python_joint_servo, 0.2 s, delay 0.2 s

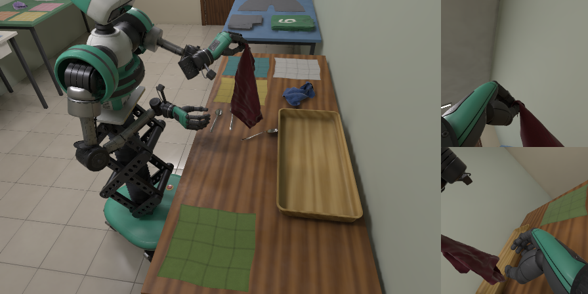R joints -4 20 -55 125 100 77 -16, 396 -55 984, 94 34 -5, 34 -94 0, 35, tips 15 22 124, 21 72 125, 4 72 125, -13 72 122, -27 74 109. L joints 70 0 -68 94 126 114 -123, 539 19 1235, 71 60 -37, -29 -24 -93, 0, tips 18 -51 120, 16 -61 126, 5 -48 122, -13 -49 122, -27 -51 110. Torso joints 293. Base. Camera 626 -1031 1680, -13 74 -66, 99 15 -3
right.servo_j([-0.078, 0.354, -0.965, 2.185, 1.739, 1.342, -0.279])
right.gripper.move(0.035)
right.move_thumb(0.015, 0.022, 0.124)
right.move_index(0.021, 0.072, 0.125)
right.move_middle(0.004, 0.072, 0.125)
right.move_ring(-0.013, 0.072, 0.122)
right.move_little(-0.027, 0.074, 0.109)
left.servo_j([1.225, 0.003, -1.193, 1.636, 2.208, 1.996, -2.140])
left.gripper.move(0.000)
left.move_thumb(0.018, -0.051, 0.120)
left.move_index(0.016, -0.061, 0.126)
left.move_middle(0.005, -0.048, 0.122)
left.move_ring(-0.013, -0.049, 0.122)
left.move_little(-0.027, -0.051, 0.110)
torso.move(0.293)
base.move(0.000, 0.000, 0.000)

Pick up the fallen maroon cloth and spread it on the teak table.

right.servo_j([-0.078, 0.353, -0.965, 2.182, 1.739, 1.342, -0.278])
right.move_middle(0.004, 0.071, 0.125)
right.move_little(-0.027, 0.073, 0.109)
left.servo_j([1.207, -0.083, -1.145, 1.529, 2.117, 2.013, -2.180])
left.move_thumb(0.019, -0.070, 0.109)
left.move_index(0.019, -0.038, 0.117)
left.move_middle(0.004, -0.045, 0.121)
torso.move(0.294)
